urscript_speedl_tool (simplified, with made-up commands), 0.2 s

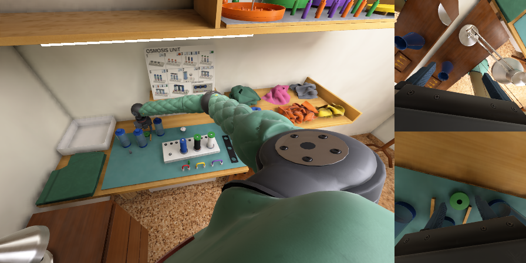R -368 799 743, 0 100 0, 79 0 61, 67. L -639 322 -115, 0 100 0, 73 0 68, 110. Base. Head -43 46. Camera 835, 0 73 69, 100 -1 0

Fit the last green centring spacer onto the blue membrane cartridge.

right: speedl(in_tool([-0.001, -0.001, 0.037, 0.00, 0.00, 0.00]), a=5)
right: rq_move(99)
left: speedl(in_tool([0.002, 0.000, 0.001, 0.00, 0.00, 0.00]), a=5)
left: rq_move(0)
set_base([0.000, 0.000, 0.00])
set_head([0.00, 0.00])
